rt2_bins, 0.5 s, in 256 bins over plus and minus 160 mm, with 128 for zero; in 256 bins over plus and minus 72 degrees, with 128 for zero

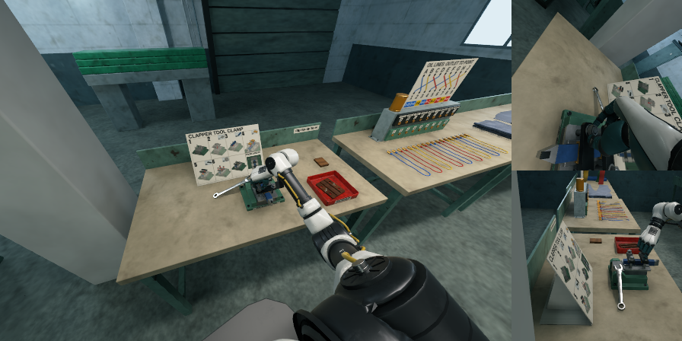R 527 -364 991, 16 -15 -98, 65 76 -1, 6, tips 15 33 125, 15 64 126, 7 44 74, -10 40 66, -22 39 59. Base. Camera 63 -50 1568, 65 -41 -65, -53 -85 0

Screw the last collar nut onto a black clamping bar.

0 129 128 128 133 134 78 255 130 139 124 130 115 124 128 128 123 128 128 124 129 128 124 128 128 128
